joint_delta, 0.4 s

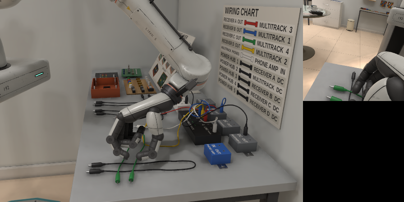R joints -5 66 72 -56 106 160, 566 -98 30, -3 -43 -90, -98 -16 11, 4, tips 24 48 155, 25 86 157, 9 62 105, -14 57 94, -30 56 84. Torso joints 589. Base. Camera 748 -704 422, -20 92 -34, 98 21 0

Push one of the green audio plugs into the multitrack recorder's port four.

R509506495494494495499t500500500i500500500m500500500r500500500l500500499 B500500500
